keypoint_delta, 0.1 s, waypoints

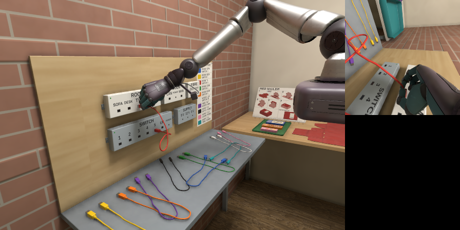R -119 161 794, -59 67 46, -62 0 -79, 0, tips 18 38 105, 20 51 107, 7 44 67, -9 40 60, -21 39 54. Base. Camera 1278, -1 24 97, 100 4 0

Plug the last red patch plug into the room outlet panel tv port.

R487499510503500504497500497t502515492i502486491m500500496r499500498l500501498 B500500500
